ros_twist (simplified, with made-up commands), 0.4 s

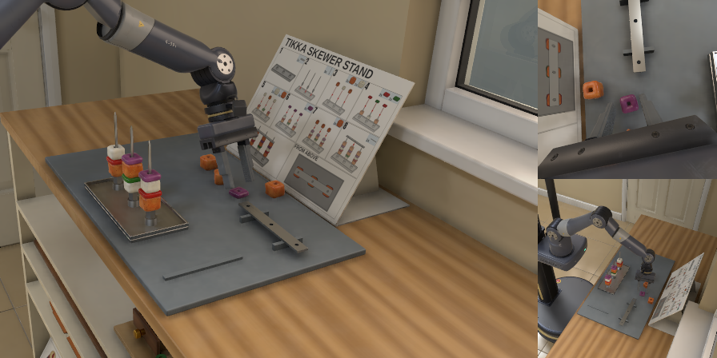R 667 -77 47, 7 -40 -91, -98 -20 1, 44. Base. Camera 56 -1072 585, 51 75 -42, 84 -54 6

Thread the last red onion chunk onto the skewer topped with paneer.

twist: {linear: {x: 0.000, y: -0.001, z: -0.039}, angular: {x: 0.00, y: 0.00, z: 0.00}}
gripper: {position: 0.044}
cmd_vel: {linear: {x: 0.000, y: 0.000}, angular: {z: 0.000}}
